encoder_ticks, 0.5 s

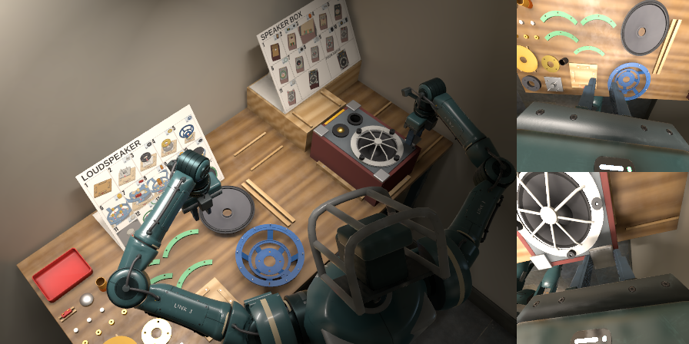R joints 100 59 -91 67 -88 99 -16, 519 -460 202, -1 1 -100, 41 -91 -1, 39. L joints 115 57 -87 105 110 -109 -114, 409 271 311, 1 0 -100, 25 -97 0, 26. Torso joints 378. Base. Camera -285 357 1430, 55 -20 -81, -34 -94 0
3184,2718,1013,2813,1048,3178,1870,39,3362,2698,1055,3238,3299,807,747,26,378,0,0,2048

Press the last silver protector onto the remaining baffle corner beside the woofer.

3156,2726,1009,2793,1039,3145,1842,0,3362,2698,1055,3238,3299,807,747,26,378,0,0,2048
